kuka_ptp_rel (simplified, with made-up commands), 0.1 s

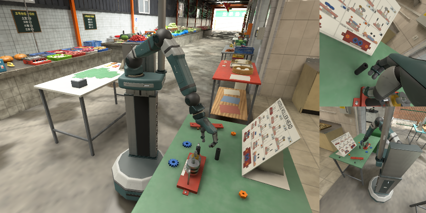R joints -48 56 89 -2 0, 479 494 93, 0 0 -100, 66 75 0, 31, tips 15 24 124, 24 70 125, 7 70 126. Torso joints 729. Base. Camera 1241 354 652, -89 -13 -44, -15 99 1

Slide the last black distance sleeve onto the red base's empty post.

PTP_REL {A1 -0.43, A2 1.82, A3 -4.27, A4 2.47, A5 -0.11}
GRIP(31.4)
